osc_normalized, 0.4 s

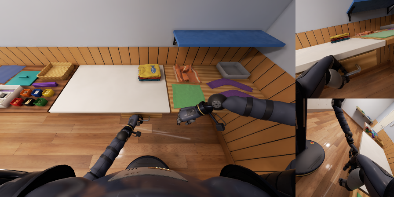R 349 -207 912, 0 -5 -100, -2 100 -5, 14, tips 15 26 124, 15 68 126, 6 43 74, -10 40 66, -22 39 59. L 453 45 731, 33 -49 -81, -93 0 -38, 0, tips 15 -36 124, 17 -55 125, 7 -45 62, -10 -42 56, -22 -42 51. Base. Head 0 53. Camera 125 0 1461, 60 0 -80, 0 -100 0

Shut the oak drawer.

[0.000, 0.000, 0.000, 0.000, 0.000, 0.000, 0.70, 0.000, 0.000, 0.000, 0.000, 0.000, 0.000, 0.000, 0.000, 0.000, 0.000, 0.000, 0.000, 0.000, 0.000, 0.000, 0.030, 0.000, 0.006, 0.000, 0.000, 0.000, 1.00, 0.000, 0.000, 0.000, 0.000, 0.000, 0.000, 0.000, 0.000, 0.000, 0.000, 0.000, 0.000, 0.000, 0.000, 0.000, 0.000, 0.000, 0.000, 0.000, 0.000]
